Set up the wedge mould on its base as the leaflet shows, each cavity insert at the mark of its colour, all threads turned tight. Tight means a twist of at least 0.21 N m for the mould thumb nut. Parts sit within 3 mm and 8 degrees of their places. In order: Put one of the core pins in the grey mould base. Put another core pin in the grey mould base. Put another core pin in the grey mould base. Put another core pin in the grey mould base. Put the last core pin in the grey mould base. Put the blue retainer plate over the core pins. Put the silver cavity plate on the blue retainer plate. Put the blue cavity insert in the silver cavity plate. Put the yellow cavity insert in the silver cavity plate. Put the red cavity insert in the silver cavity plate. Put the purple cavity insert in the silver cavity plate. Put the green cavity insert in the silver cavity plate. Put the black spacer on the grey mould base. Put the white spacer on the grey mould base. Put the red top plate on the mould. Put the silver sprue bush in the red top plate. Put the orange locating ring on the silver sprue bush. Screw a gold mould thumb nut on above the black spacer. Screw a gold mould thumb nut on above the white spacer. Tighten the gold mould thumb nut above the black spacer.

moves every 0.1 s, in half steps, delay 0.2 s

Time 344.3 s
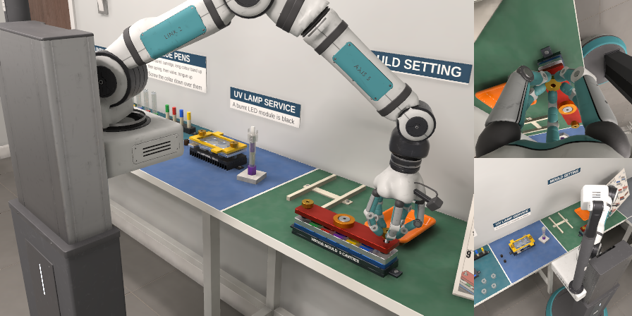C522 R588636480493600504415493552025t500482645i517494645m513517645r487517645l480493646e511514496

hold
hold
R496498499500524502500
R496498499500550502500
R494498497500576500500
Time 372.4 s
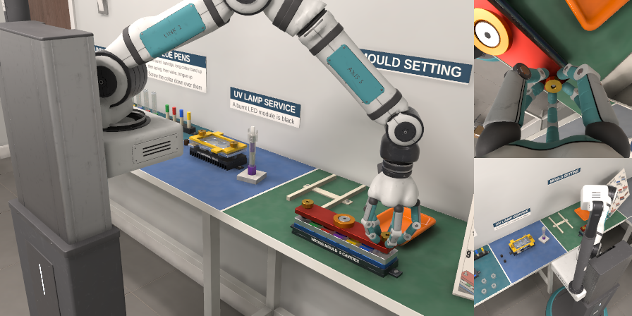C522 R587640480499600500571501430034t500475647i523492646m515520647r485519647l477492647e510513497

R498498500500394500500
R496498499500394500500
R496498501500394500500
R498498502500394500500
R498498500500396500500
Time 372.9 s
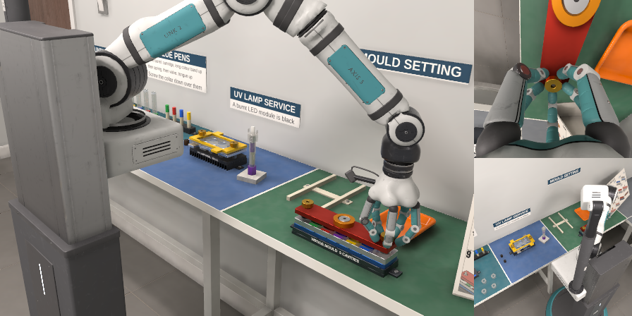C522 R587640480499600500597501523034t500475647i523492646m515520647r485520647l477492647e510513498

R496498501500398500500
R496498501500398500500
R497498504500398500500r506503499
R497498504500398500500r505503499
R498498500500400500500r502501500
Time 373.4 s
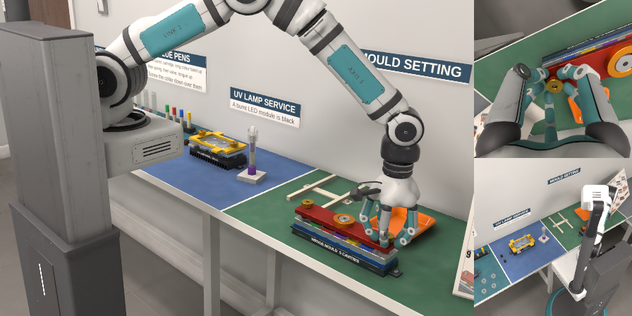C522 R587640480500600499535501594034t500475647i523492646m515520647r483519647l477492647e510512498

R496498499500400500500
R496498499500400500500
R498498500500400500500
R498498500500398500500l499500500
R498498500500408500500
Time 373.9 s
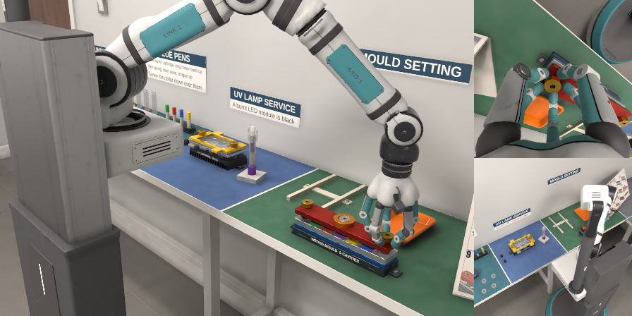C522 R587640480500600500443500582034t500475647i523492646m515520647r485520647l477492647e510512498

R496498499500446500500r499500500
hold
hold
R498498502m499500500r501500500l500501500
R498498502500512498500t500504500i497501500m497497500r503497500l504502500
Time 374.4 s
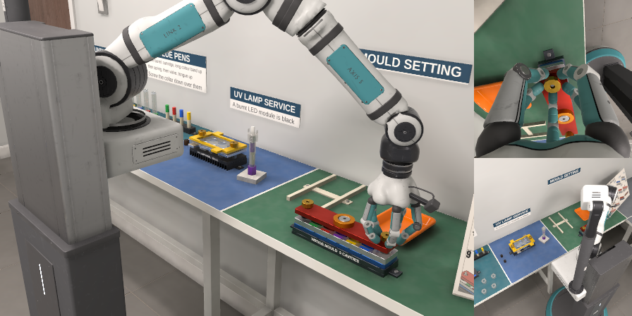C522 R587640480500600500409500542034t500475647i523492646m515520647r485520647l476492647e510512497

R498498502500522498500t500505500i496501500m496496500r503496500l505502500
R498498500500528500500t500505500i496501500r503496500l505502500
R498498500500534500500t500501500i496501500m496496500r503496500l501500500
R498498500500558500500t500501499i499500500m499499499r500498499l502500499
R498500500500586500500t500506497i493503497m494493496r504492496l509502496
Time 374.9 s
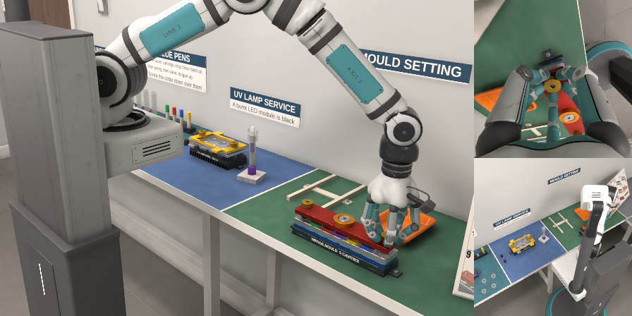C522 R587640480500600500418500557027t500479647i521493647m513517647r488518647l479494647e510512497

R498500500500600500500t500512494i486505492m490488491r509486491l517505491
R498498500500604500500t500515492i481507488m487484488r512482488l521506488
R498498500500604500500i482506489
R498498500500602500500r510483489
R496498499500602500500
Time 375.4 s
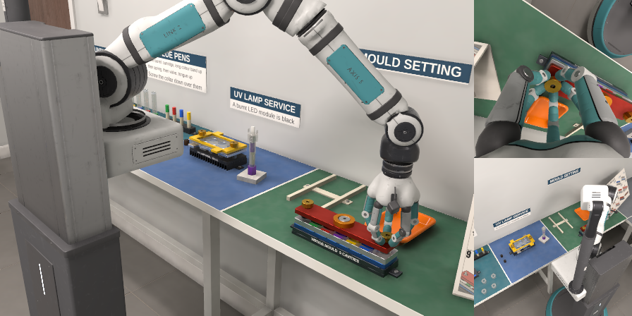C522 R587640480500600500479500598024t500480646i519494646m512515646r489517646l481494646e510513497

R496498499500602500500l519505489
R496498499500604500500
R496498499500604500500
R496498499500602500500
R496498499500602500500
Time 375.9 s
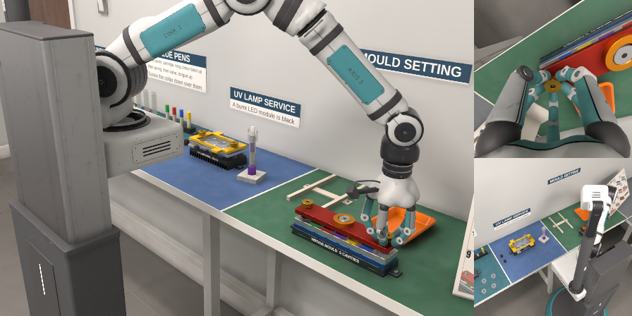C522 R587640480500600500576500565024t500480646i519494646m512515646r489517646l481494646e510513497

R496498499500602500500
R496498499500604500500
R496498499500596500500m486485489r509482489
R496498499500574500500
R496498499500558500500
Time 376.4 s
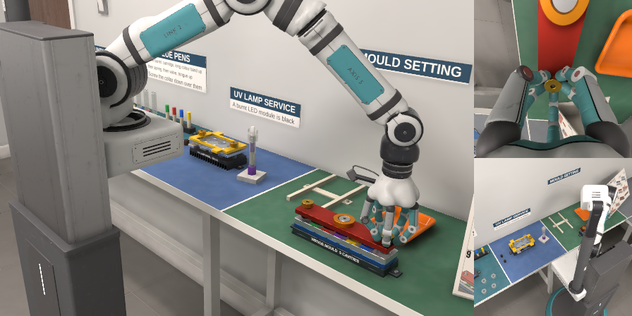C522 R587640480500600500597500474024t500480646i519494646m513515646r489517646l481494646e510512497

R496498499500554500500
R496498499502552500500
R496498499502552500500
R496498499500552500500
R496498499500552500500t500514493m486486489r507482489
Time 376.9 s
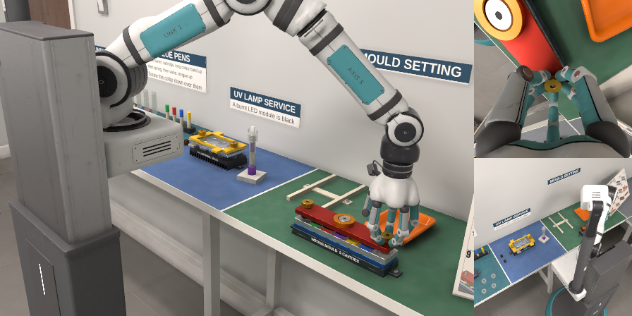C522 R587640480500600500572500430024t500480646i519494646m512515646r489517646l481494646e510513497

R496498499500552500500
R496498499500552500500
R498498500500546500500i483509489m482489489r506481489l519501490
R498498500500534500500
R496498499500522500500i484511489m481490489l520499490
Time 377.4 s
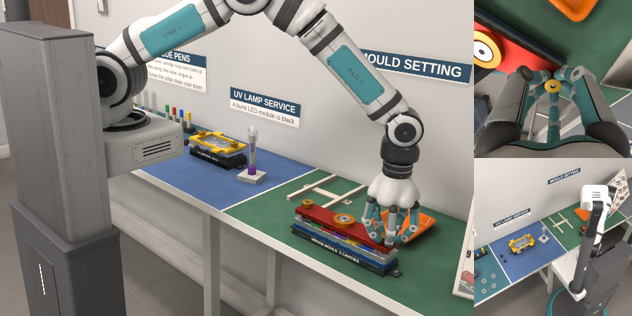C522 R587640480500600500530500405024t500480646i518491646m515513646r491517646l481497646e510513497

R496498499500518500500
R496498499500518500500i484512489m481490489r504480490l520498490
R496498499500500500500
Ri484512489m480490489l520497490
hold
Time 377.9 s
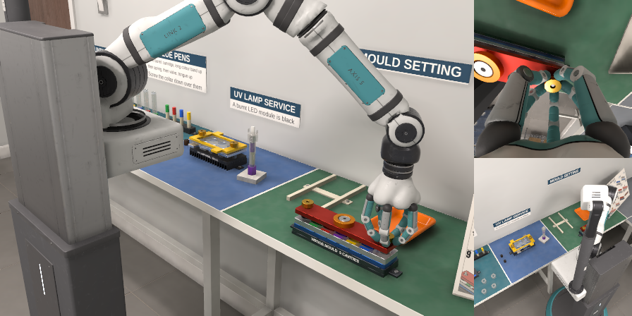C522 R587640480499600501508501400024t500480646i518492646m514513646r490517646l481496646e510513497

hold
hold
R496498499500520500500i484513489m480490489l521497490
R496498499500542500500
R496498499500550500500
R496498501500552500500t501514493i485513489r504480489l521496489
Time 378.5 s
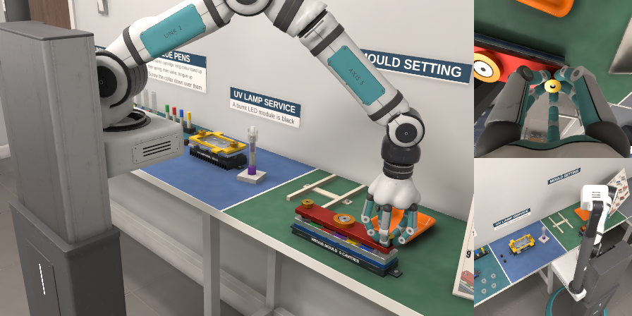C522 R587640480499600501502501400024t500480646i518492646m514514646r490517646l481496646e510513497

R496498501500552500500t501514493i485514489m478492488l522495489
R496498499500552500500t501514493m475493488l522493489
R496498499500554500500t501514493i486516489l523491489
R496498499500554500500
R496498499500552500500
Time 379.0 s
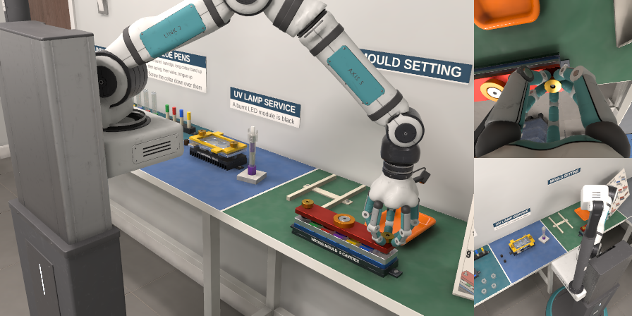C522 R587640480500600501457501410023t500480646i517491646m516511646r491517646l480498646e510513497

R496498499500550500500t501513493i487518489m476494489r502479490
R496498501498532500500t500511494i485504492m493484491r511487491l515512490
Ri483497492m497482490r512488491l513518489
R498498502500504500500i482496491l513518489
R498498500
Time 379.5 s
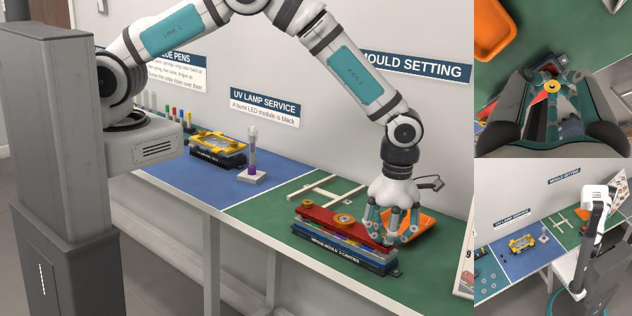C522 R587640480500600501428501431019t500482646i518499645m508515645r489514645l484490646e510512497

R498498500500502500500i480497490m493481489r509485491l514516489
R498498500500512500500t500513493i479497490l514517489
R498498500500522500500i479496489m493481489r509485490l514518488
R498498500500526500500
R498498500500526500500
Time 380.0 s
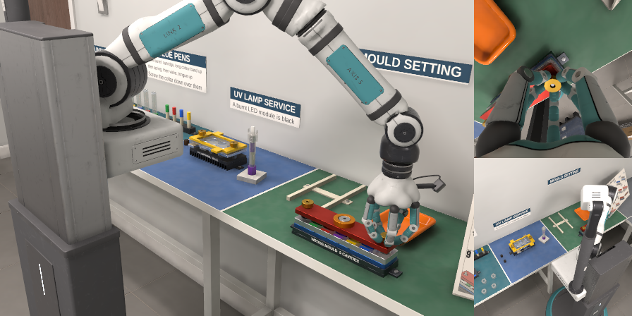C522 R587640480500600501422501437022t500480646i519495646m513514646r492517646l482493646e510512497

R498500500500526498500r506483490l515513489
R498500500500526498500t500515492r505482490
R498498500500526500500r504481490l517510489
R498498500500526500500i481502490m489485489r502480490l517509489
R498498502500526500500l518507489
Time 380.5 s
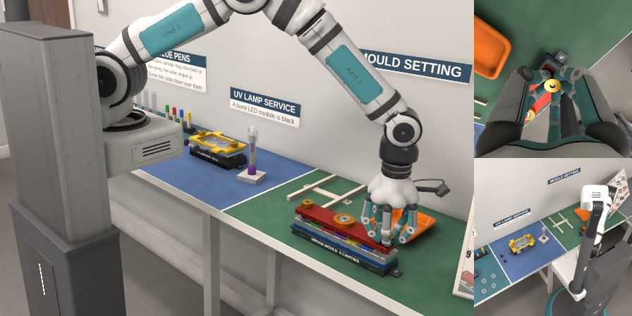C522 R587640480501600501409501459023t500479647i518491645m515511646r494518645l480499646e510512497

R498498502500526500500i485506492m489489492l517503491
R498496502500528500500i489511492m485493492r507486491l518496491
R498496502500526500500t500510495i493511495m487498495r507488493l515493494
R498496502500514500500i492512494m485498494r507487492
R498496500t500512494i490512493m483496493r506484491l516493493
